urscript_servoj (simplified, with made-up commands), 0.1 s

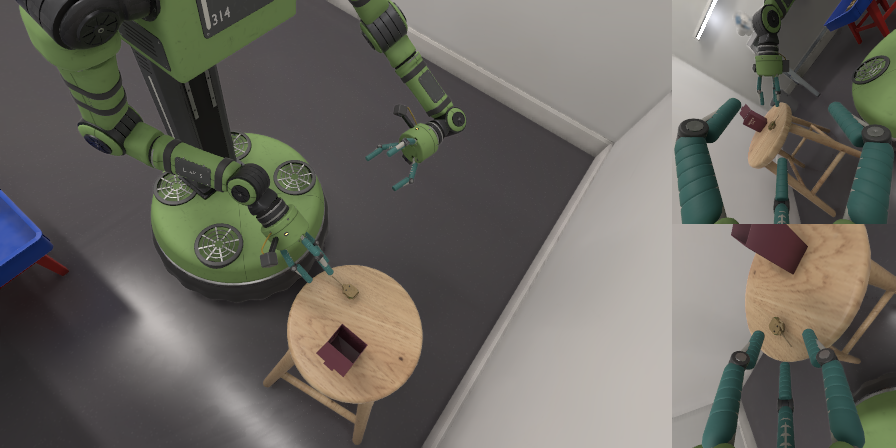R joints -23 3 -19 112 -25 -40 -123, 419 -120 510, 79 3 -62, -28 -87 -40, 51. L joints 22 29 -31 44 122 -100 33, 374 155 551, -21 -98 -7, -89 22 -41, 102. Torso joints 513. Camera 590 -385 1270, -25 43 -87, 77 63 9
right: servoj([-0.4047, 0.0545, -0.3358, 1.9609, -0.4376, -0.7046, -2.1534])
right: rq_move(126)
left: servoj([0.3852, 0.5124, -0.5391, 0.7713, 2.1262, -1.7496, 0.5822])
left: rq_move(0)
set_torso([0.513])

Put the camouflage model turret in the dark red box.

right: servoj([-0.3426, -0.0338, -0.3536, 1.9037, -0.4969, -0.7784, -2.1518])
